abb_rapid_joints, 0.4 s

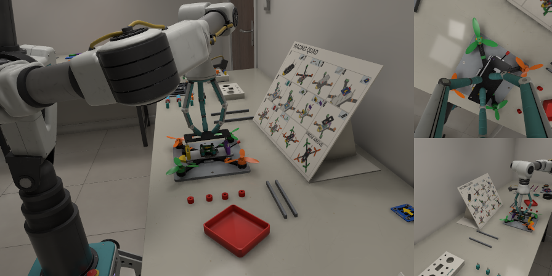R joints 111 33 -89 99 -82 98 -26, 526 -65 82, 1 -5 -100, 3 -100 5, 23, tips 0 -9 198, 20 11 199, -20 11 199. Torso joints 211. Base. Camera 468 -860 428, 7 90 -42, 99 -11 -8
MoveAbsJ [111.2,33.1,-89.4,98.7,-81.9,97.5,-25.9], vmax, fine, tool0;
g_MoveTo 23.3;
Set_thumb [0.0,-8.6,198.1];
Set_index [19.9,10.9,199.3];
Set_middle [-20.1,10.9,199.1];
Set_torso [210.7];
Set_base [0.0,0.0,0.0];

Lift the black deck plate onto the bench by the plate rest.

MoveAbsJ [110.9,21.6,-88.8,89.9,-82.8,96.9,-39.8], vmax, fine, tool0;
g_MoveTo 8.5;
Set_thumb [0.0,-1.7,195.7];
Set_index [5.9,3.9,195.0];
Set_middle [-6.1,3.9,195.0];
